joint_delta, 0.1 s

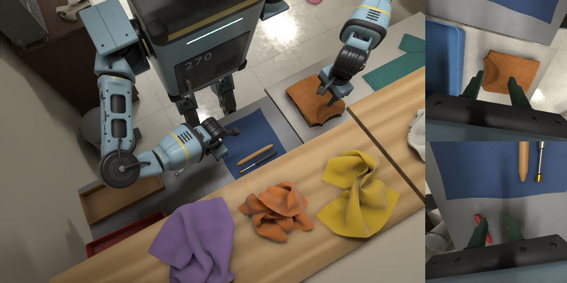R joints 89 30 -116 123 61 -71 3, 288 -115 72, 1 -2 -100, 99 13 0, 36. L joints 105 73 -110 128 80 -76 -34, 334 330 189, 0 0 -100, -100 1 0, 50. Torso joints 498. Base. Camera 610 -234 1045, -35 13 -93, 47 88 -6

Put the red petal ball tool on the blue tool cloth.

R512567462557463521481500 L503501502502501498500500 B500500500
